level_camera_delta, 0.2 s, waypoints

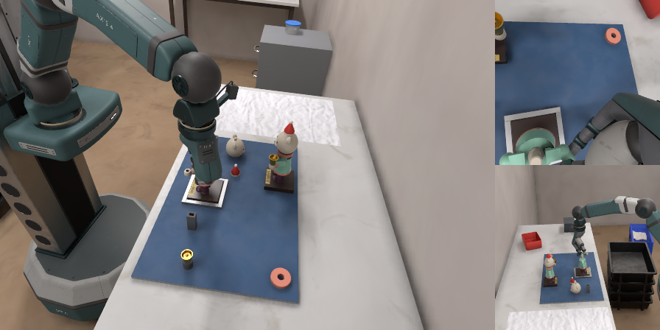R -76 438 474, -34 77 53, 40 63 -66, 2, tips 15 34 124, 16 57 125, 7 44 63. Camera 554, 5 66 75, 100 -7 0

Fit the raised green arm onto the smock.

R499504499500500500498t501510497i502490497m500500501
